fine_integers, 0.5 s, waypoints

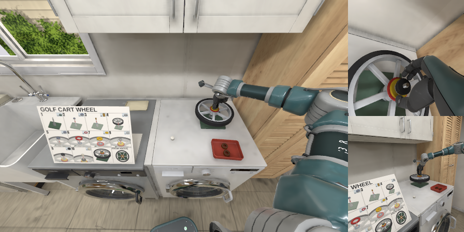R 599 -424 991, 2 -3 -100, 69 -72 3, 42, tips 15 18 124, 24 75 125, 6 76 125, -10 40 66, -21 39 59. Base. Camera 132 -27 1453, 68 -19 -71, -27 -96 0
59858,-42382,99099,28871,11566,129,4233,1497,1825,12419,2382,7543,12550,637,7575,12533,-988,3991,6579,-2118,3852,5913,0,0,0

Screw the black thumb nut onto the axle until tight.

59814,-42445,99027,28941,11434,134,2952,1497,2325,12419,2383,6568,12552,634,6700,12535,-991,3996,6578,-2089,3852,5925,6,4,-5
